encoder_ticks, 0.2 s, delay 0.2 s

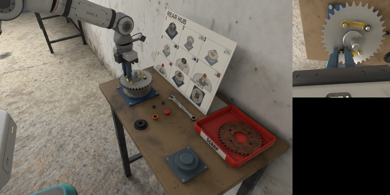R joints -14 42 78 0 60 -6, 674 151 96, -1 0 -100, 34 -94 0, 14. Torso joints 483. Base. Camera 498 -594 605, 25 72 -65, 93 -36 -4
1890,2527,2939,2047,2732,1982,14,483,0,0,2048

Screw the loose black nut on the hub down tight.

1888,2526,2941,2047,2728,1786,29,483,0,0,2048
